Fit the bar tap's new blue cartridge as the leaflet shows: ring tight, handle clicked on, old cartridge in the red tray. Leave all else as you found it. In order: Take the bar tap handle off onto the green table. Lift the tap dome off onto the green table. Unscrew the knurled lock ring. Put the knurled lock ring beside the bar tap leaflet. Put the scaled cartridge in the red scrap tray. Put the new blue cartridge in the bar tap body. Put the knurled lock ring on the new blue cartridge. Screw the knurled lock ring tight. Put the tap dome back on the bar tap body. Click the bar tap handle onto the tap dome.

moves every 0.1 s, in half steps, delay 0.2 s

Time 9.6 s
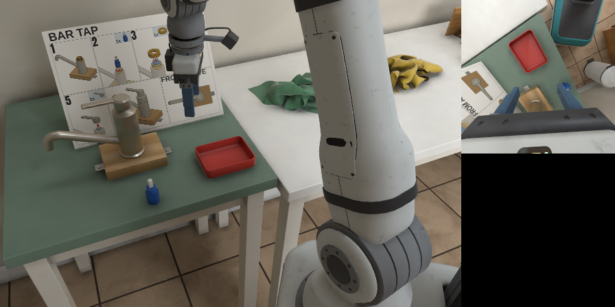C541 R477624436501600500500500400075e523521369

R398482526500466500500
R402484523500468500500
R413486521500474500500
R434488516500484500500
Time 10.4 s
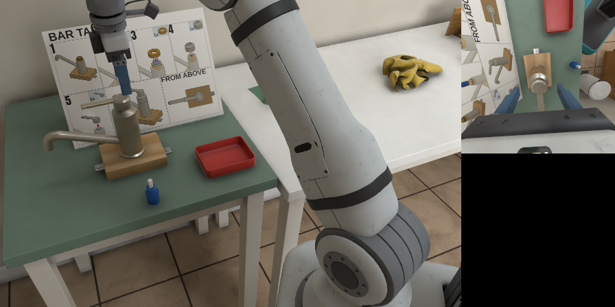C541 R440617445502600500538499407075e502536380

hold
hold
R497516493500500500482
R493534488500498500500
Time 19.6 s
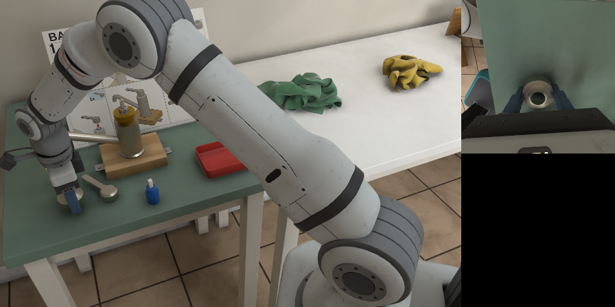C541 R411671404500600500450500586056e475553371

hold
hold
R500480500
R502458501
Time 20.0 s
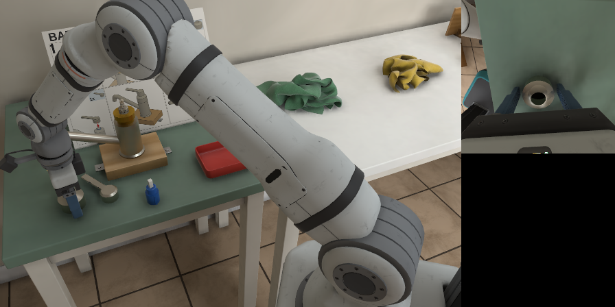C541 R411671404500600500449500586073e475553371

R503432502500502500500
R504414505500508500493
R508402513500522500500
R516400523498538499500
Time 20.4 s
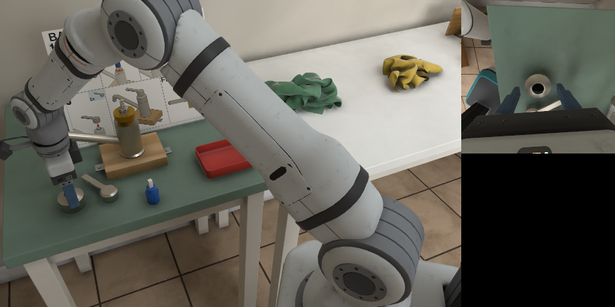C541 R412661405500600500451499587073e478549369

R524402536498548499500
R530406542500552500500
R536412551501552498500
R540418556501552498500
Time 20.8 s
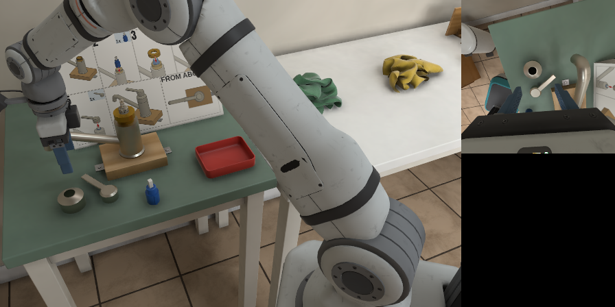C541 R416640410500600500477500597066e486540368

R545430566500552500500
R552444574500552500500
R556466581500554500500
R557492584500552500500
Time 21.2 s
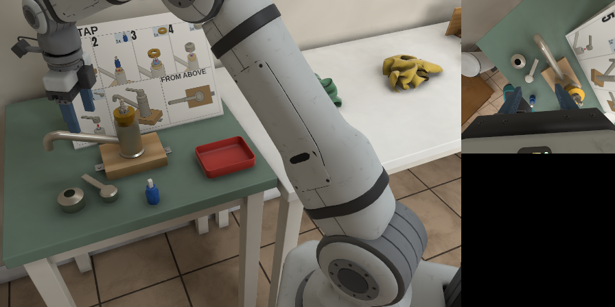C541 R424624423500600500516500599066e494535370

R551526575500548500500
R542554562500540500500
R526566537501524498500
R512562515501510498500
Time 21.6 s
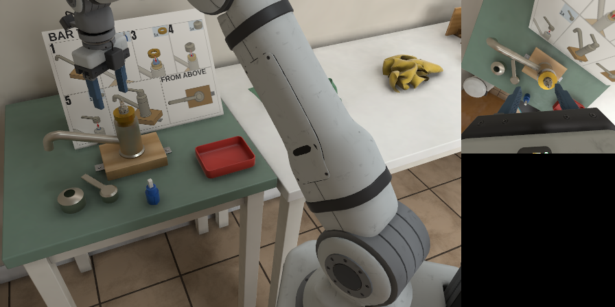C541 R436625440500600500551500586066e499536377

R502546504
R502532501500500500470
R500516500
hold
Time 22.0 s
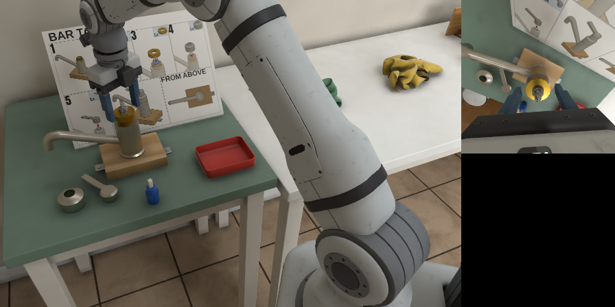C541 R438636443500600500557500582066e498540382

hold
hold
hold
hold
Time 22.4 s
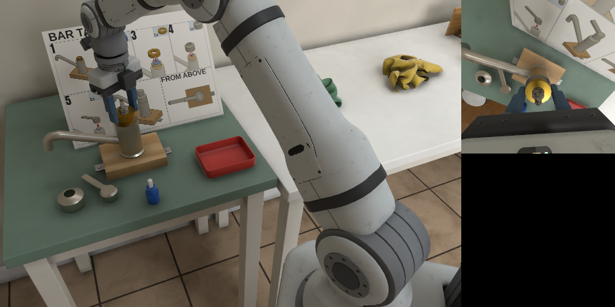C541 R438638443500600500557500582050e498541383

hold
R502500501500456500500
R500500500500414500500
R502500501500394500500
R502500501500392500500
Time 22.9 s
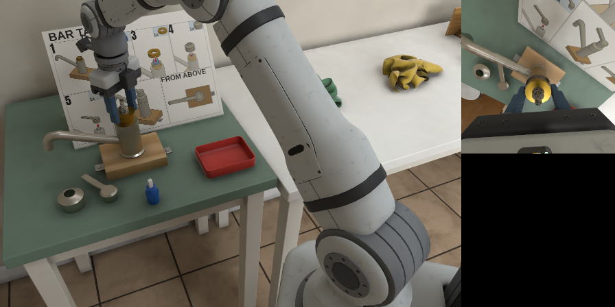C541 R438638443500600500539500592050e498541383

R502500501500392500500
R502500501500394500500
R502500501500394500500
R502500501500392500500
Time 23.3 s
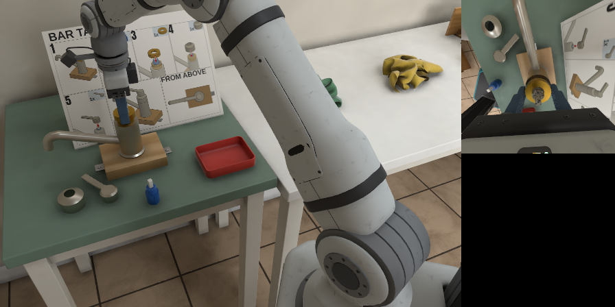C541 R438638443500600500462500593050e498540383

R502500501500392500500
R501500503500392500500
R499500502500394500500
R499500502500394500500
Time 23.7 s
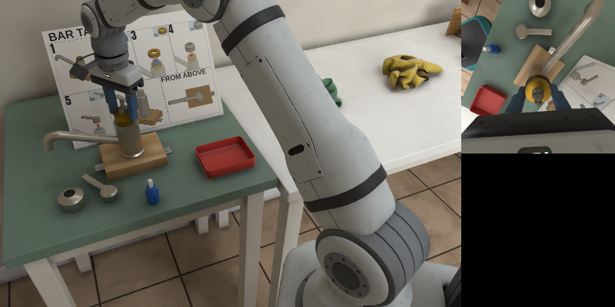C541 R438637443500600500408500538050e498540383

R499500502500392500500
R499500502500392500500
R499500502500392500500
R499500502502392501500
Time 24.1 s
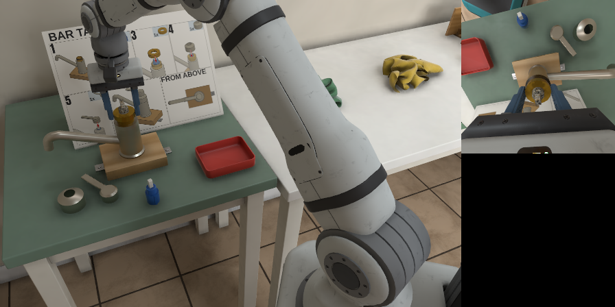C541 R438637443500600500408500462050e498540383

R499500502502392501500
R499500502500394500500
R497500501500394500500
R497500501500392500500
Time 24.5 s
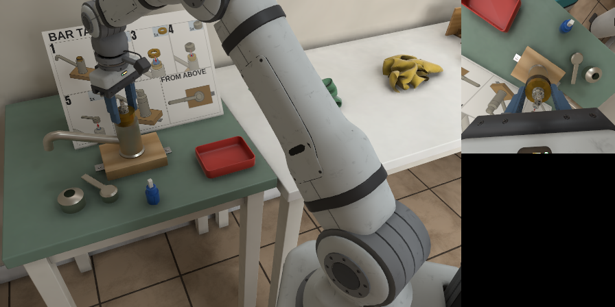C541 R438637443500600500462500407050e498540383

R497500501500392500500
R497500501500392500500
R497500501500392500500
R497500501500392500500
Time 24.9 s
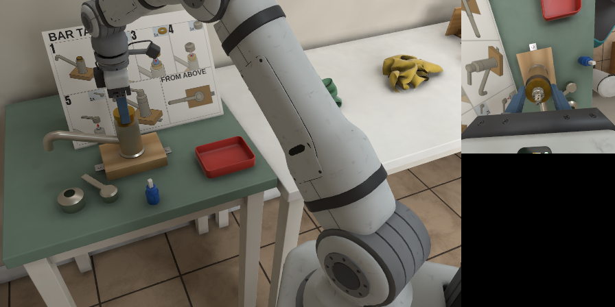C541 R438637443500600500539500408050e498540383

R498500499500392500500
R498500499500394500500
R498500499500394500500
R498500499500392500500
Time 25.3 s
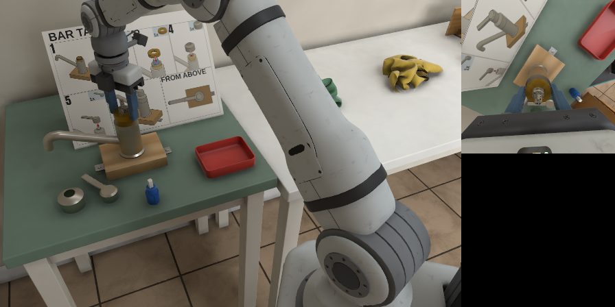C541 R438637443500600500593500463050e498540383

R498500499500392500500
R498500499500400500510
R498500499500436500509
R498500499500476500500
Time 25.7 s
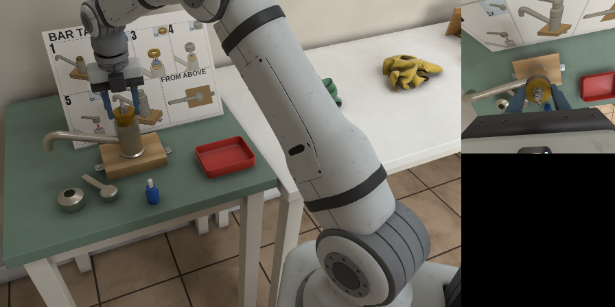C541 R438637443500600500592500539050e498540383

hold
R502498501500508500500
R502498501500546500500
R500500500500588500500
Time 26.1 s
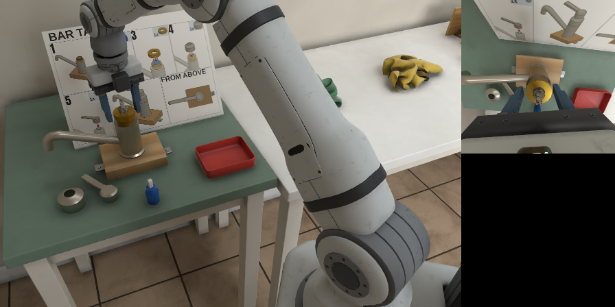C541 R438637443500600500583500556059e498540383

R500500500500610500500
R500500500500614500500
R500500500500614500500
R500500500500612500500
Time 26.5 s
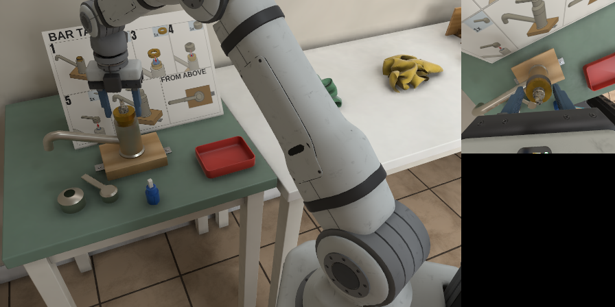C541 R438637443500600500600500496059e498540383

R500500500500612500500
R501498498500612500500
R501498498500614500500
R500500500500614500500
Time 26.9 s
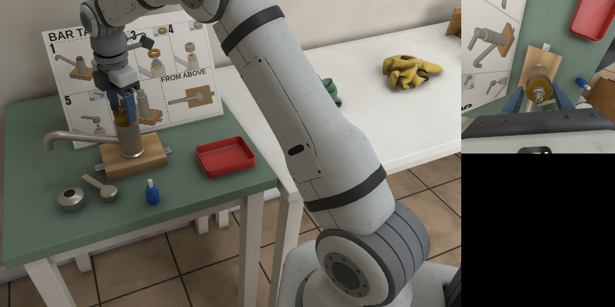C541 R438637443500600500564500423059e498541383

R500500500500612500500
R500500500500612500500
R500498500500614500500
R500500500500614500500
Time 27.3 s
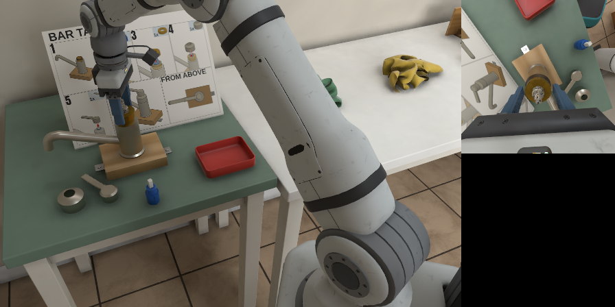C541 R438637443500600500487500401059e498540383

R500500500500612500500
R500500500500612500500
R500500500500614500500
R500500500500614500500
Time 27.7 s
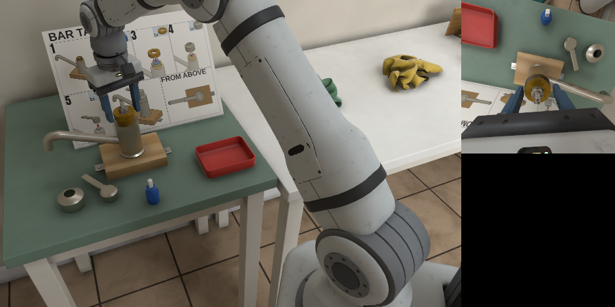C541 R438637443500600500418501443059e498540383

R500500500500612500500
R503500499499612502500
R503500499501614503500
R500498500500606500478
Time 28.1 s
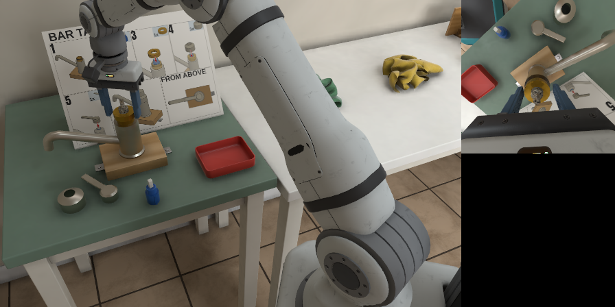C541 R438637443501600500403501522059e497541383

R498498499500566500500
R500500500500524500500
R502500501500504500500
hold
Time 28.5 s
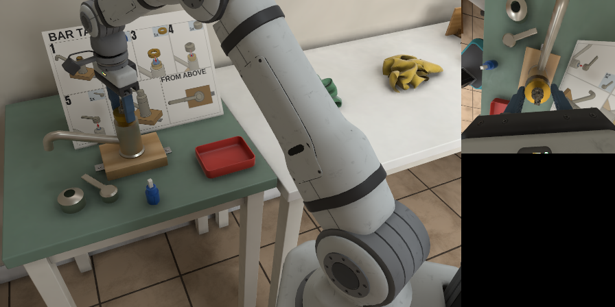C541 R438637443500600500433500574049e498540383

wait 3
R499498502500454500500
R499498502500408500500
R499498502500386500500
R499498502500384500500
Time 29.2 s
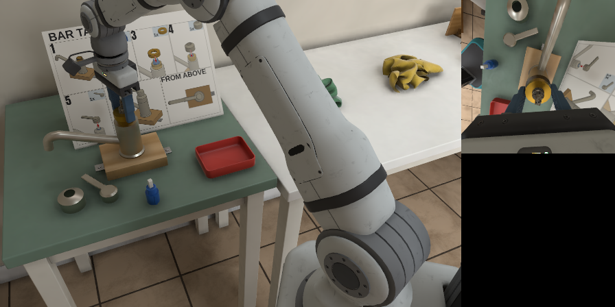C541 R438637443500600500425500566049e498540383

R499498502500384500500
R499498502502386501500
R498498503502386501500
R498498503500384500500
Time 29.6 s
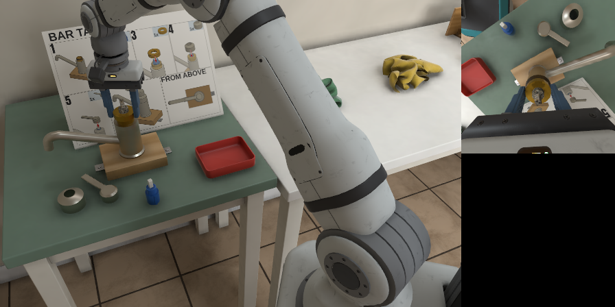C541 R438637443500600500401500490049e498540383

R496498502500384500500
R496498502502384501500
R496498502502384501500
R496498502502384501500
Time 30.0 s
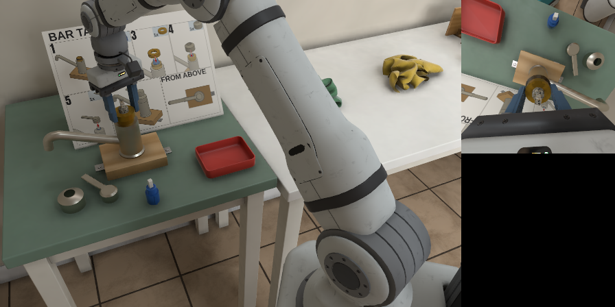C541 R438637443501600500440500420049e498540383

R497498501502386501500
R496498499499386502500
R496498499500384500500
R496498499500384500500
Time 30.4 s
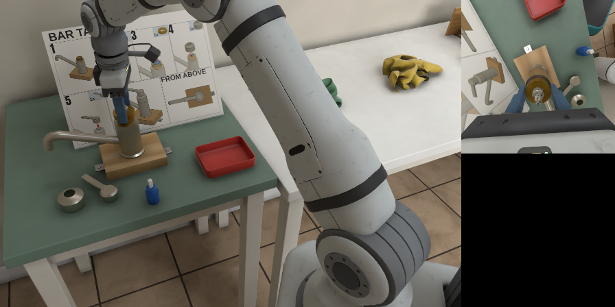C541 R438637443501600500519500402049e498540383

R496498499499384502500
R497498498499384502500
R497498498500386500500
R497498498500386500500
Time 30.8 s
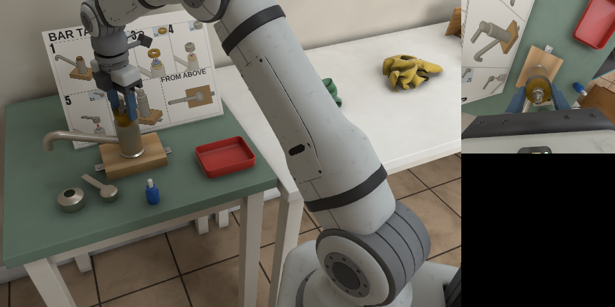C541 R438637443501600500585500448049e498540383

R498498499500384500500
R498498499500392500510
R498498499500430500509
hold
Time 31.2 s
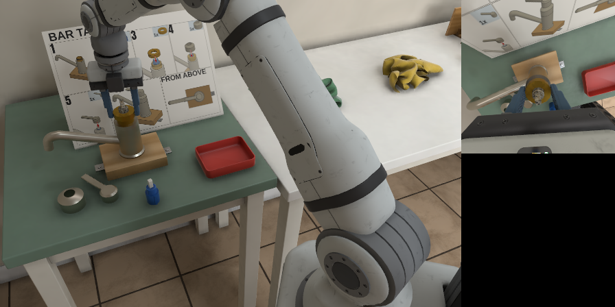C541 R438637443500600500596500528049e498540383

R501500498
R501500498500508500500
R500500500500546500500
R500500500500588500500
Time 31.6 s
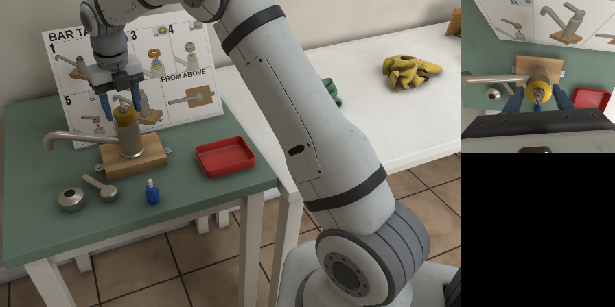C541 R438637443500600500583500556058e498540383

R500500500500608500500
R500500500500612500500
R500500500500612500500
R500500500500614500500
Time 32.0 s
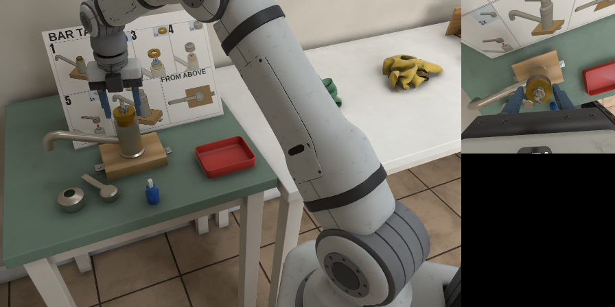C541 R438637443500600500600500506058e498540383

R500498500500614500500
R500498500500612500500
R502500501499612502500
R503500499499612502500
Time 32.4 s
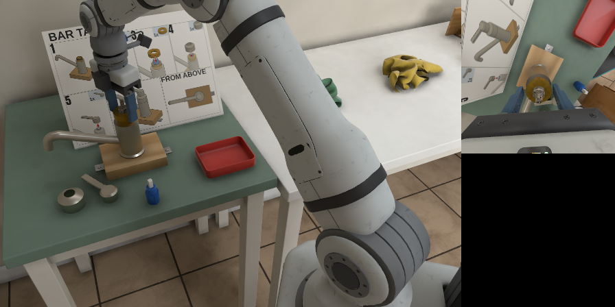C541 R438637443500600500572500430058e498540383

R501500498500614500500
R498500499500614500500
R500500500500612500500
R502498501500612500500
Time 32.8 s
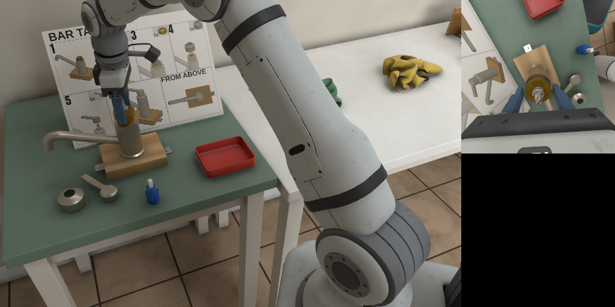C541 R438637443500600500497500400058e498540383

R500498500500612500500
R500500500500612500500
R500500500499614502500
R500500500499614502500
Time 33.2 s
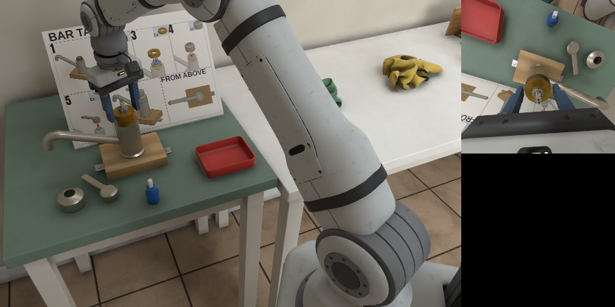C541 R438637443500600501425501434058e498540382

R500500500500612500500
R500500500500612500500
R500500500500612500500
R500498500500606500478
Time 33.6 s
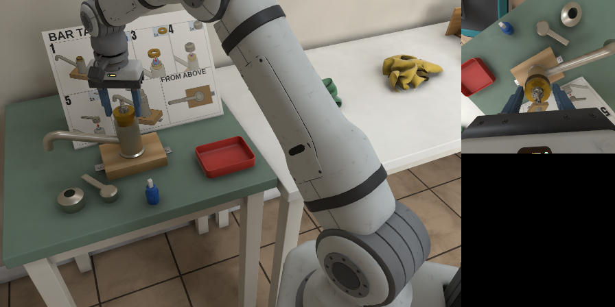C541 R438637443500600500401500511058e498540383

R500500500500568500500
hold
R499500502
hold
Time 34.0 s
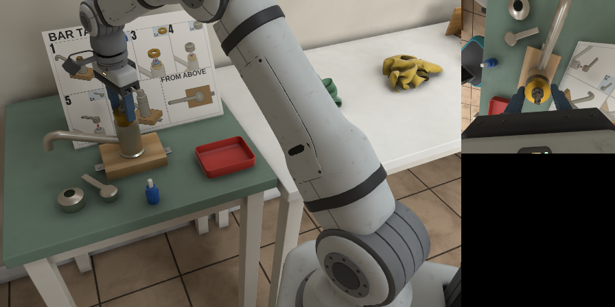C541 R438637443501600500431500573050e498540383

hold
R499500502500454500500
R499500502500408500500
R499500502500386500500
R499500502500384500500
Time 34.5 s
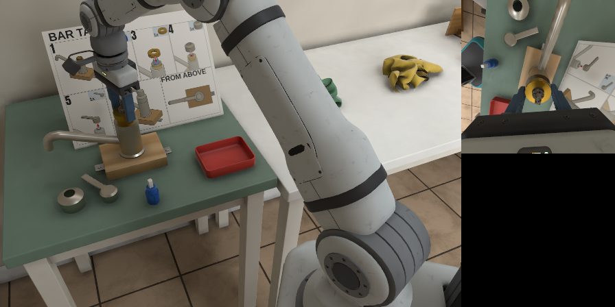C541 R438637443501600500424500565049e498540383

R499500502500384500500
R499500502500386500500
R499500502500386500500
R497500501500384500500
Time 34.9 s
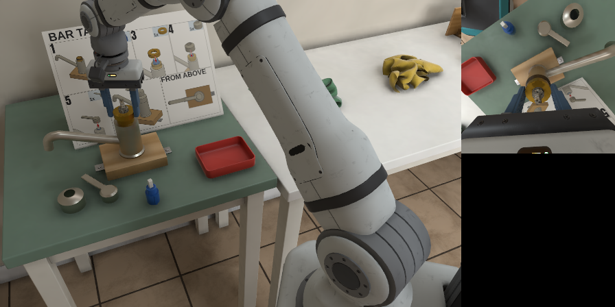C541 R438637443500600500401500489049e498540383

R497500501500384500500
R497500501500384500500
R497500501500384500500
R497500501500384500500
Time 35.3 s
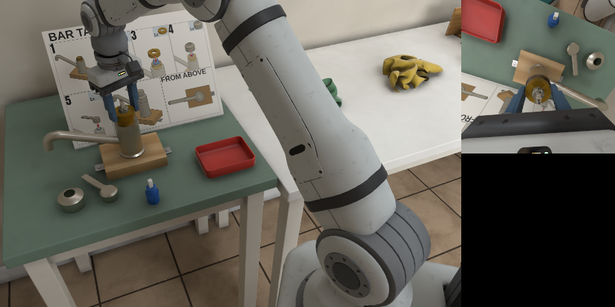C541 R438637443500600500441500419049e498540383

R497500501500384500500
R497500501500386500500
R497500501500386500500
R497500501500384500500
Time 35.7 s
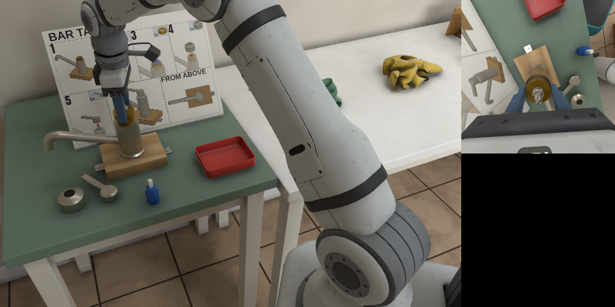C541 R438637443500600500520500402049e498540383

R497500501500384500500
R498500499500384500500
R498500499500384500500
R498500499500384500500
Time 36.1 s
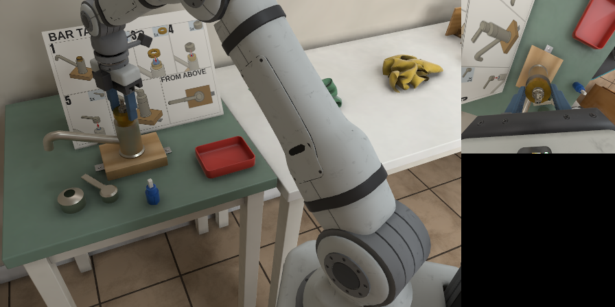C541 R438637443500600500585500448049e498540383

R498500499500386500500
R498500499500396500510
R498500499500434500509
R498500499500474500500
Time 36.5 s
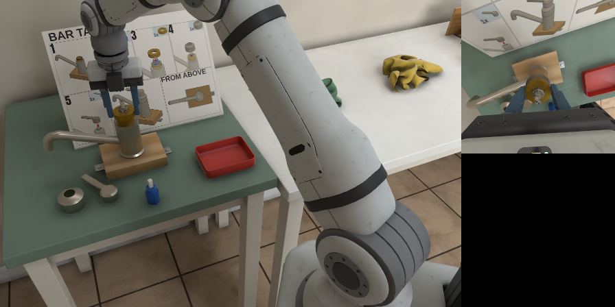C541 R438637443500600500596500529049e498540383

hold
R502500501500508500500
R502500501500544500500
R500500500500584500500
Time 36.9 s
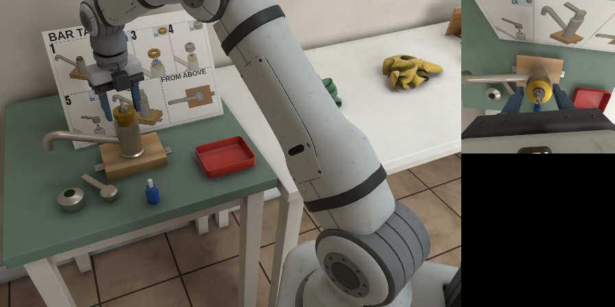C541 R438637443500600500583500556058e498540383

R500498500500604500500
R500498500500608500500
R500500500500608500500
R501500498500606500500
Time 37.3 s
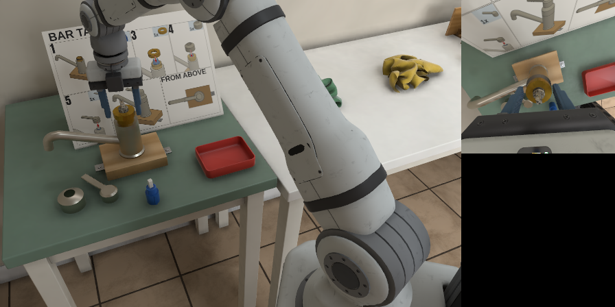C541 R438637443500600500600500509058e498540383

R501500498500606500500
R500498500500606500500
R500500500500608500500
R500500500500608500500
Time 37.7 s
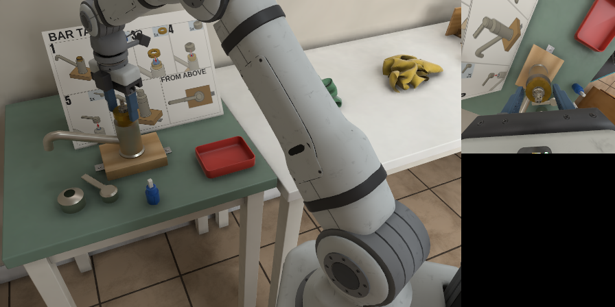C541 R438637443500600500577500436058e498540383

R500500500500606500500
R500498500500606500500
R500500500500608500500
R500500500500608500500
